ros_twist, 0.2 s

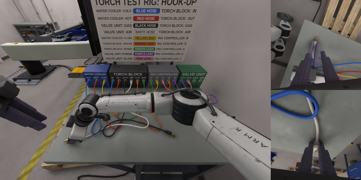R 350 297 17, -9 57 -82, -99 -16 0, 14. L 336 329 179, 10 -17 -98, 84 54 0, 27. Base. Head 1 41. Camera 155 1 485, 76 1 -65, 1 -100 0

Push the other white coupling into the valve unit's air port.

right_twist: {linear: {x: -0.003, y: -0.003, z: 0.045}, angular: {x: 0.00, y: 0.00, z: 0.00}}
right_gripper: {position: 0.000}
left_twist: {linear: {x: 0.000, y: 0.000, z: 0.000}, angular: {x: 0.00, y: 0.00, z: 0.00}}
left_gripper: {position: 0.027}
cmd_vel: {linear: {x: 0.000, y: 0.000}, angular: {z: 0.00}}
head: {pan: 0.00, tilt: 0.00}
